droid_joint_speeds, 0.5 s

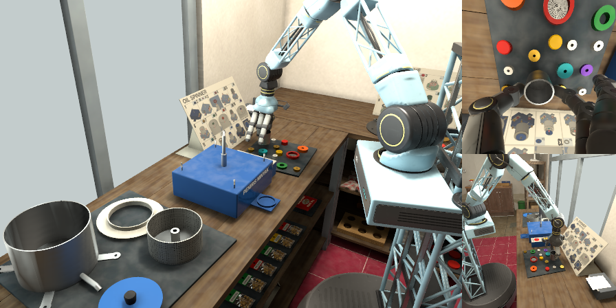R joints 58 41 14 104 -12 37 -111, 515 -480 86, 2 3 -100, 29 96 3, 50, tips 0 -38 175, 30 107 170, 0 35 178, -30 108 170. Torso joints 476. Base. Camera 375 1023 755, 17 -87 -46, -98 -20 1

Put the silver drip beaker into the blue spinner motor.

[-0.04, -0.41, 0.09, 0.48, 0.04, -0.07, 0.07, 0.77, 0.000, 0.000, 0.000, 0.000, -0.012, 0.007, 0.000, 0.000, 0.000, 0.000, -0.009, 0.004, 0.000, 0.000, 0.000, 0.000]
